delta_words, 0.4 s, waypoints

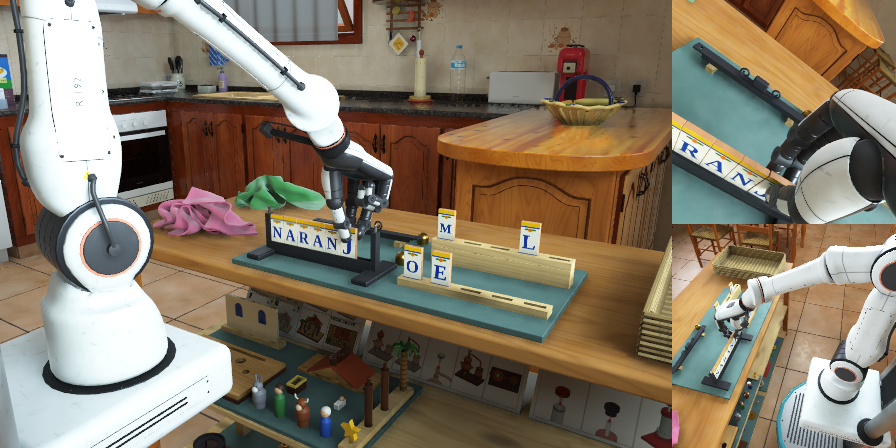R 23 331 1062, 1 100 2, 58 -3 81, 4, tips 21 53 177, 34 78 178, 9 79 178, -15 61 80, -31 60 72. Camera 425, 0 29 96, 100 1 0

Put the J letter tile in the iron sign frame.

R left 2 down 2 away 1 tipaway 0 open 2t500498500i500501500m500501500r500500500l501499500
